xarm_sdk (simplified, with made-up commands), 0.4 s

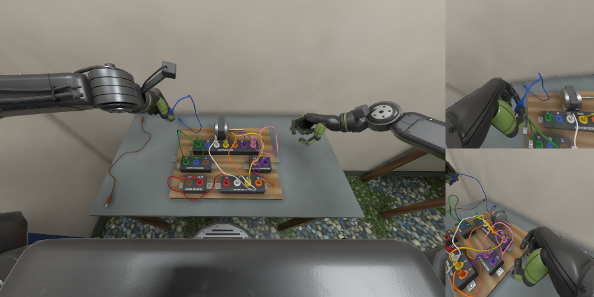R 429 -263 152, -25 54 -80, 91 40 -1, 12, tips 17 28 106, 17 66 108, 6 44 74, -10 41 66, -21 39 60. L 454 167 238, 12 -28 -95, -91 -41 0, 1, tips 22 -35 106, 19 -56 107, 6 -46 62, -10 -43 55, -22 -42 51. Base. Head 0 56. Camera 93 -1 586, 56 0 -83, 0 -100 0
right.set_servo_cartesian([428.6, -263.2, 151.5, -179.5, -36.6, 113.5])
right.set_gripper_position(102)
right.move_thumb(17.5, 28.1, 106.5)
right.move_index(17.4, 65.7, 107.8)
right.move_middle(6.4, 43.6, 74.2)
right.move_ring(-9.9, 40.7, 65.8)
right.move_little(-21.0, 39.0, 59.5)
left.set_servo_cartesian([453.6, 166.9, 237.6, 180.0, -17.9, -65.9])
left.set_gripper_position(6)
left.move_thumb(21.5, -35.2, 105.5)
left.move_index(18.6, -56.1, 107.4)
left.move_middle(6.2, -45.6, 62.3)
left.move_ring(-9.8, -43.1, 55.3)
left.move_little(-22.4, -42.4, 50.5)
base.move(0.0, 0.0, 0.0)
head.move(0.1, 56.1)

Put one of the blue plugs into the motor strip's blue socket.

right.set_servo_cartesian([428.8, -263.2, 151.4, -179.5, -36.6, 113.5])
right.set_gripper_position(105)
right.move_thumb(16.8, 27.5, 106.8)
right.move_index(16.9, 66.1, 108.3)
right.move_middle(6.3, 43.6, 74.3)
right.move_ring(-9.9, 40.7, 65.9)
right.move_little(-21.4, 38.9, 59.2)
left.set_servo_cartesian([468.2, 110.2, 226.3, 180.5, -30.0, -89.3])
left.set_gripper_position(4)
left.move_thumb(22.5, -59.2, 89.5)
left.move_index(23.6, -34.1, 90.4)
left.move_middle(6.3, -45.6, 62.4)
left.move_ring(-9.9, -43.3, 55.1)
left.move_little(-22.1, -42.4, 50.7)
base.move(0.1, 0.0, 0.0)
head.move(0.1, 55.9)
